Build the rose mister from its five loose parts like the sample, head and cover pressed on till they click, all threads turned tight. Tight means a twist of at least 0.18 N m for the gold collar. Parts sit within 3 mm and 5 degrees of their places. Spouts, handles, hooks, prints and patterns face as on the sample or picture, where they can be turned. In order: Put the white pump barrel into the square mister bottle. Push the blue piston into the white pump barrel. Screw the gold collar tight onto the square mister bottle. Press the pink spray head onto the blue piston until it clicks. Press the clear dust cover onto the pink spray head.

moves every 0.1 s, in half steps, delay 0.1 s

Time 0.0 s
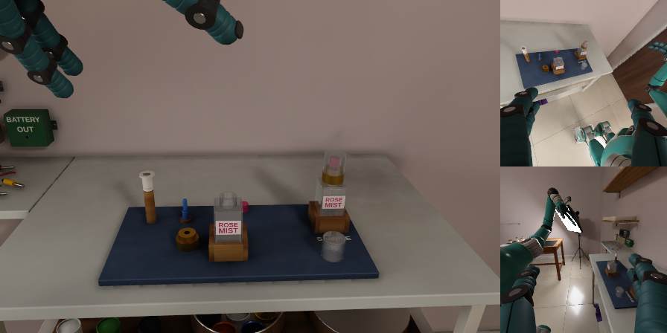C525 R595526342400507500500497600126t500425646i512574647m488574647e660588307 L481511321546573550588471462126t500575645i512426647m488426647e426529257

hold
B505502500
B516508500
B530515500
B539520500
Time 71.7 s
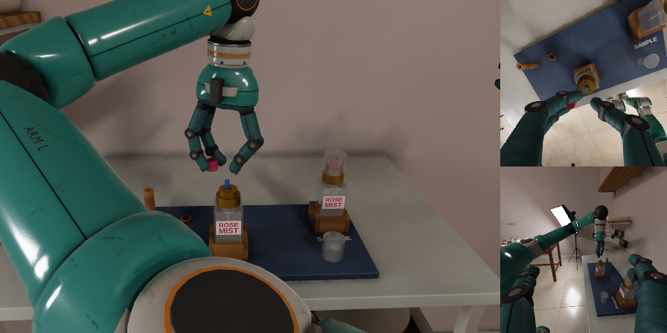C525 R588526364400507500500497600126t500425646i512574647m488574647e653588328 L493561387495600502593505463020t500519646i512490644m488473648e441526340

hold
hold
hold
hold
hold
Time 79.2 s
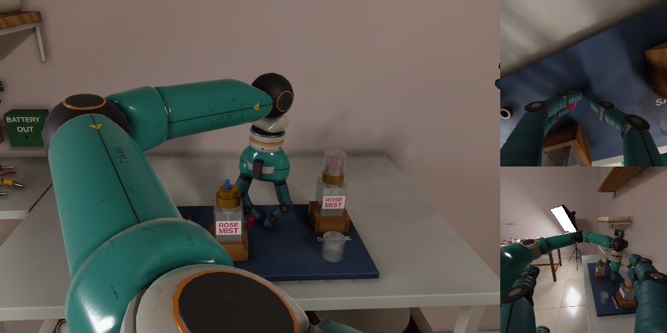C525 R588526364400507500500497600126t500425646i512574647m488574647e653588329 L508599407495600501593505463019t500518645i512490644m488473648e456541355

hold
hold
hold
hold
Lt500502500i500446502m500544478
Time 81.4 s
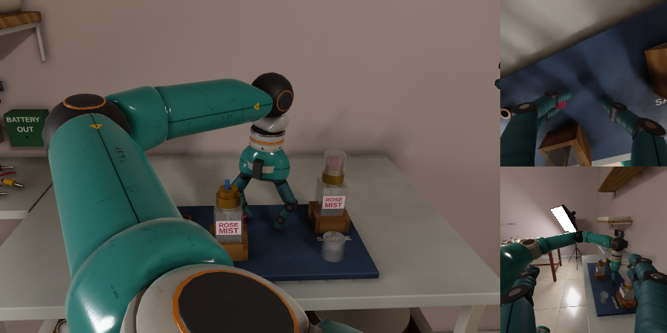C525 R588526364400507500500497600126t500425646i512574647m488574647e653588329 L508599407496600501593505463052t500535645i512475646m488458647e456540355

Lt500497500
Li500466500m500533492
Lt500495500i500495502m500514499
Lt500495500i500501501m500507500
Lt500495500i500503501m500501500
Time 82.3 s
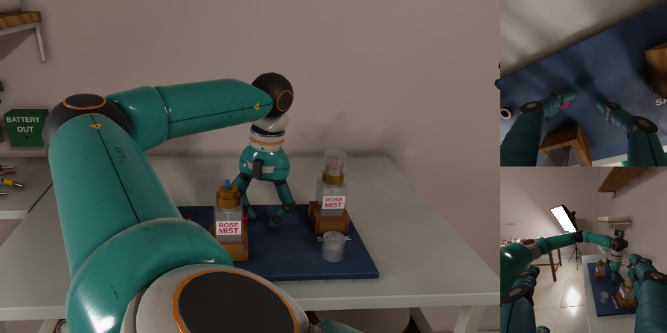C525 R588526364400507500500497600126t500425646i512574647m488574647e653588329 L508599407495600501593505463040t500527646i512482647m488457647e456540355

Lt500495500i500506500
Lt500495500i500505500
Lt500495500i500506500
Lt500495500i500506500
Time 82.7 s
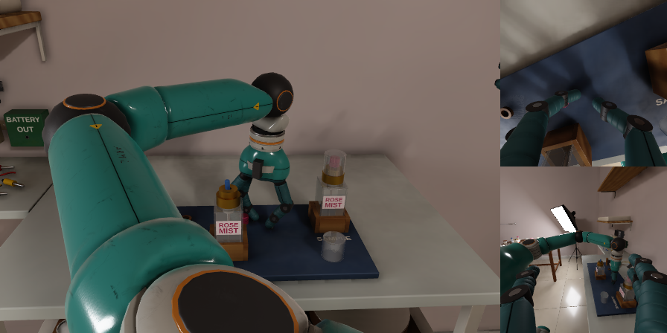C525 R588526364400507500500497600126t500425646i512574647m488574647e653588329 L508599407495600501593505463031t500521645i512488647m488457647e456540355

Lt500495500i500506500
Lt500495500i500505500
Lt500495500
Lt500495500
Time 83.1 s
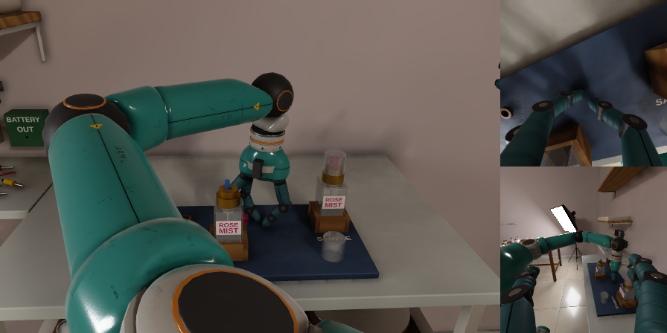C525 R588526364400507500500497600126t500425646i512574647m488574647e653588329 L508599407495600501593505463022t500515645i512495647m488457647e456540355

Lt500495500
Lt500495500
Lt500495500
Lt500497500
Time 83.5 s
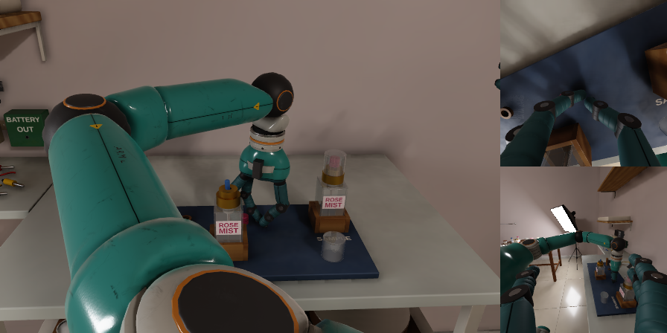C525 R588526364400507500500497600126t500425646i512574647m488574647e653588329 L508599407495600501593505463015t500509646i512496647m488457647e456540355

Lt500499499i500502499m500502499
Lt500498500i500500499m500505500
Lm500505500
Lm500505500
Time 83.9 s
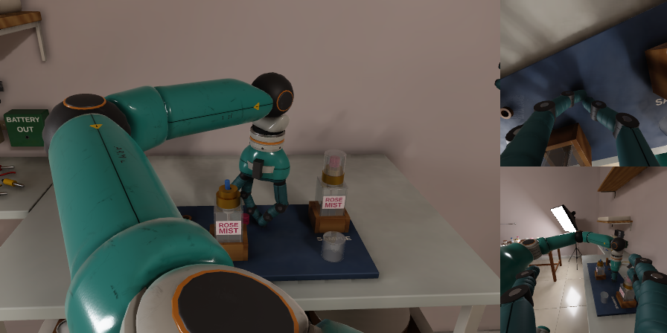C525 R588526364400507500500497600126t500425646i512574647m488574647e653588329 L508599407495600501593505463012t500507645i512496646m488460647e456540355

Lm500505500
Li500501500m500505500
Lm500505500
Lm500505500
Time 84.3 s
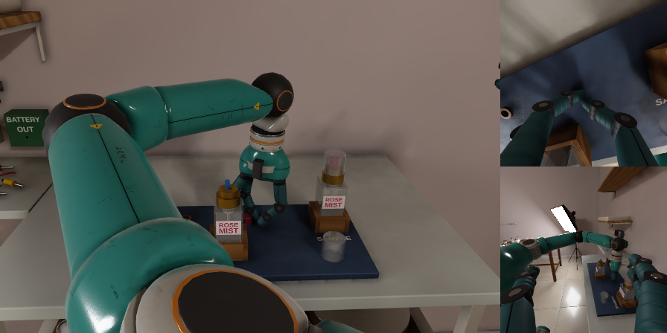C525 R588526364400507500500497600126t500425646i512574647m488574647e653588329 L508599407495600501593505463009t500506646i512495647m488465647e456540355

Lt500498499m500501500
hold
Li500501500
Lt500498500m500501500
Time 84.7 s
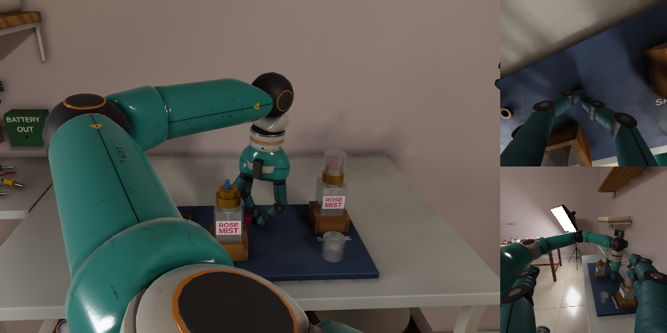C525 R588526364400507500500497600126t500425646i512574647m488574647e653588329 L508599407495600501593505463007t500505645i512496647m488467647e456540355

hold
Lt500498499i500501499
Lt500498499i500502499
Lt500498499
hold
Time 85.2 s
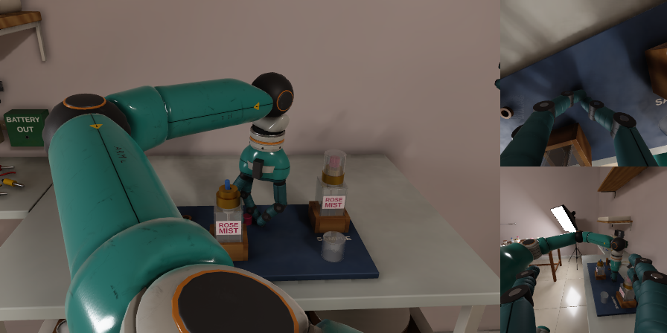C525 R588526364400507500500497600126t500425646i512574647m488574647e653588329 L508599407495600501593505463006t500505645i512496647m488467647e456540355

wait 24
L500498500
L499490498
L498482496t500499499
L498476496
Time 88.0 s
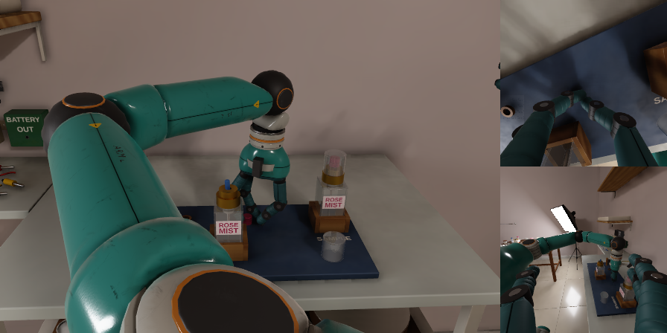C525 R588526364400507500500497600126t500425646i512574647m488574647e653588329 L508598407495600501593505463006t500505645i512495647m488467647e456540355

L498474496
L498476496t500500501i500501500m500505500
L501480497
Lm500505500
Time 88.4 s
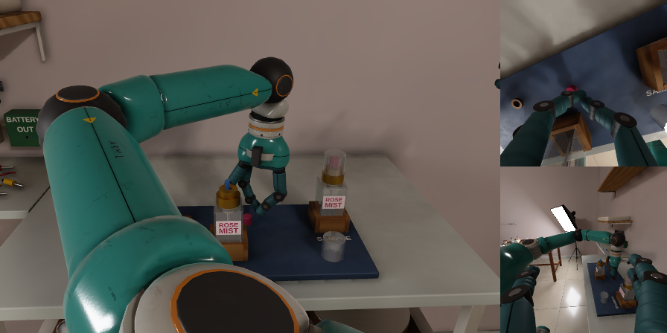C525 R588526364400507500500497600126t500425646i512574647m488574647e653588329 L507593406495600502593505463006t500505646i512495647m488469647e455538354

L500498500m500506500
Lt500500499m500506500
Lm500505500
Lm500506500
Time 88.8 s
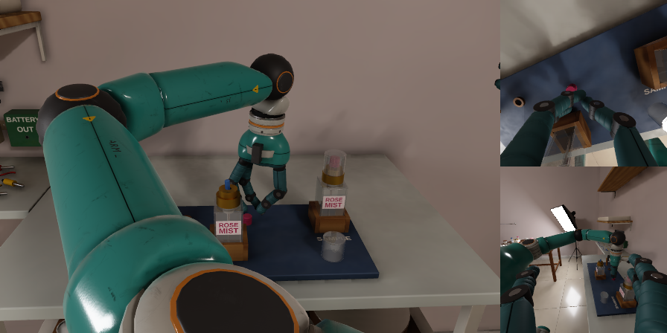C525 R588526364400507500500497600126t500425646i512574647m488574647e653588329 L507592406495600501593505463003t500506646i512495647m488476647e455537354

Lm500506500
Lm500506500
Lt500499500m500506500
L500500500500498500500t500507500i500492500m500506500
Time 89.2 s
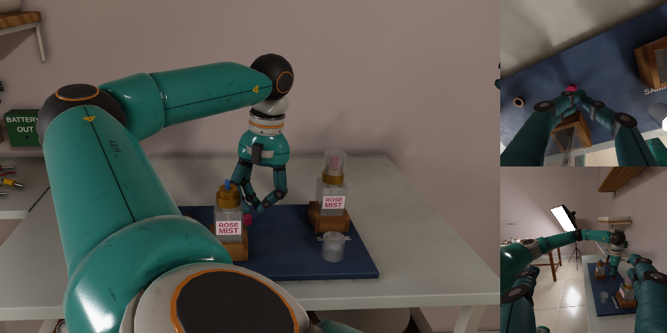C525 R588526364400507500500497600126t500425646i512574647m488574647e653588329 L507592406495600501593505463000t500506646i512496647m488482647e455538354

L498500501500488500500t500516500i500484500m500496500
L495500503500474500500t500516500i500483500m500493500
L491498505500454500500
L488498507502440499500
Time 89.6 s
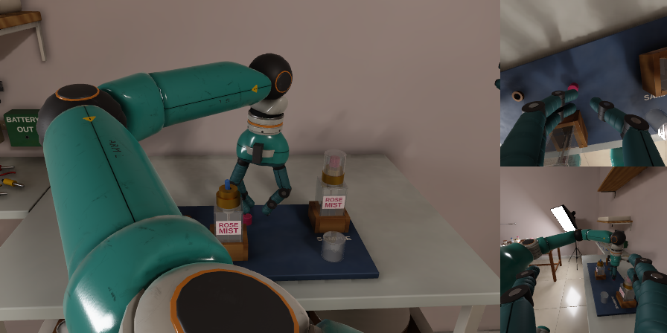C525 R588526364400507500500497600126t500425646i512574647m488574647e653588329 L507592406495600501597505476022t500520646i512482647m488480647e455538354

L486500508502434499500
L486500508500438500500t500501500
L490500507500452500500
L495500503502468499500
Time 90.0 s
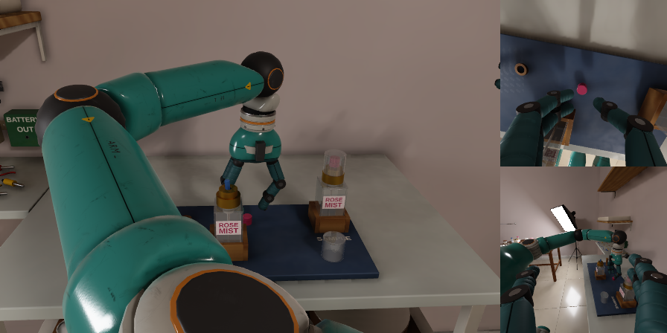C525 R588526364400507500500497600126t500425646i512574647m488574647e653588329 L504592408496600499597504523028t500523646i512478647m488478647e455538354

L498500501500484500500
hold
L500500500500500500500
hold
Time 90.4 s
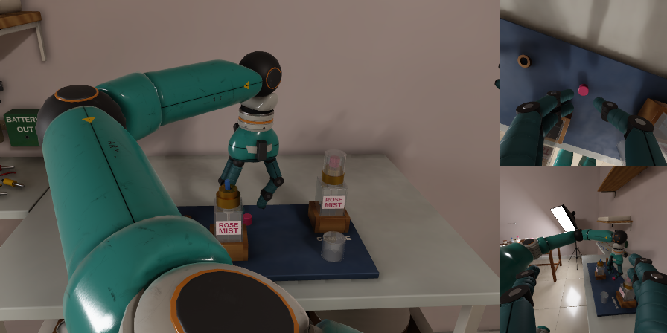C525 R588526364400507500500497600126t500425646i512574647m488574647e653588329 L503592408496600498594504533028t500523646i512478647m488478647e455538354

hold
L497510504
L498522508
L498528508
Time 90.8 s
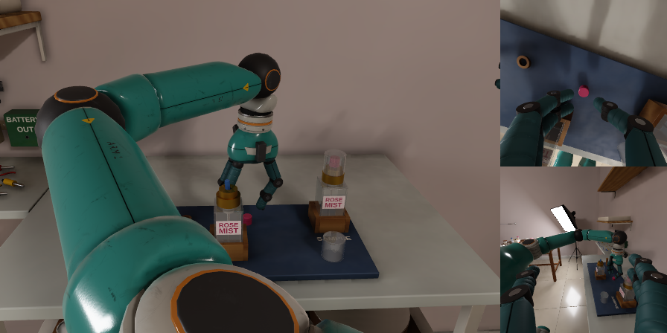C525 R588526364400507500500497600126t500425646i512574647m488574647e653588329 L503593409496600498594504533028t500523646i512478647m488478647e455538354

L498528505t500495500i500505500m500505500
L500524500i500506500m500506500e501500502
L500518500t500494500
L500510500t500494500i500506500m500506500
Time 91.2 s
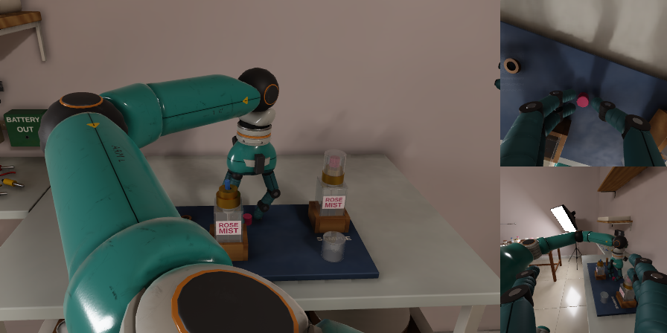C525 R588526364400507500500497600126t500425646i512574647m488574647e653588329 L503599410496600498594504533020t500519646i512482647m488482647e455540354

Lt500495500i500506500m500506500
Lt500495500i500506500m500506500
Lt500494500i500506500m500506500
Lt500499499i500501499m500506499
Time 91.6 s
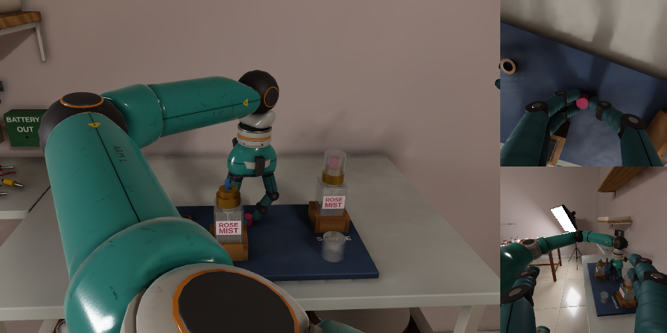C525 R588526364400507500500497600126t500425646i512574647m488574647e653588329 L503599410496600499594504533011t500515646i512487647m488488647e455540354

Lt500496499i500503499m500502499
Lt500493497i500506498m500504498
Lt500488495i500508497m500506497
Lt500487495i500509497m500507497
